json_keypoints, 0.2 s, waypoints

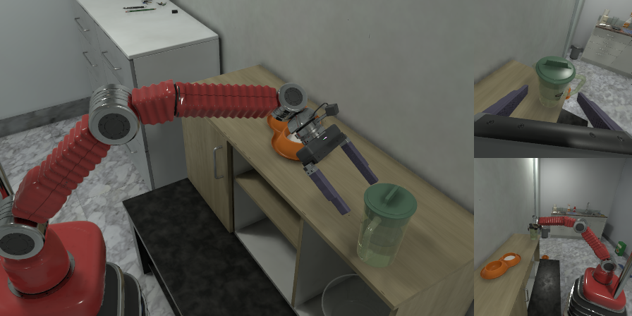R 835 -157 164, 48 -64 -60, -79 -62 2, 128. Camera 412 -854 865, 15 78 -61, 98 -20 -1
{"arm": {"points": [776.7, -80.9, 236.1, 893.0, -111.5, 162.6, 776.5, -202.7, 165.1]}}

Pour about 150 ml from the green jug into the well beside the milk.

{"arm": {"points": [811.5, -126.0, 196.0, 928.3, -156.3, 123.1, 812.5, -248.4, 126.1]}}
